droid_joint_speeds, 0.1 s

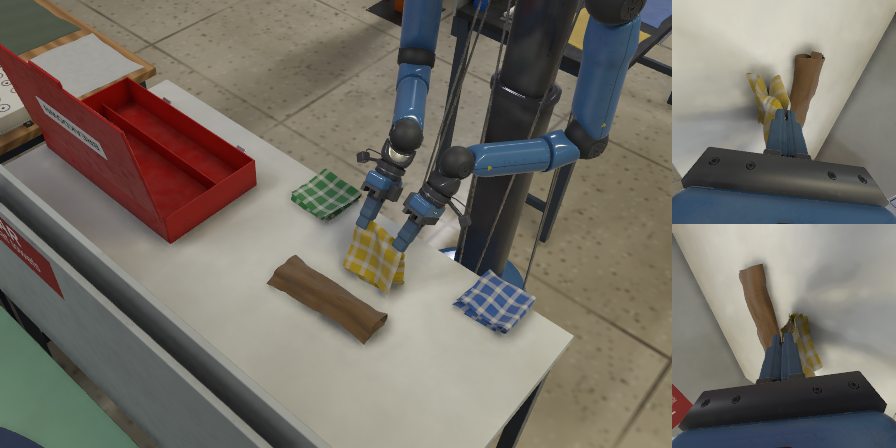R joints -34 -12 108 -21 -63 -53, 453 -52 114, 63 3 -78, -78 0 -63, 4. L joints -30 -14 111 -14 -60 -59, 451 54 119, 62 -12 -77, 78 0 63, 2. Torso joints 828. Base. Camera 1365 650 1305, -52 -45 -72, -67 74 3

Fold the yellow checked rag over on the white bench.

[-0.16, -0.17, 0.07, -0.11, 0.04, 0.21, 1.00, -0.14, -0.18, 0.08, -0.11, 0.06, 0.19, 1.00, 0.000, 0.000, 0.000, 0.00]
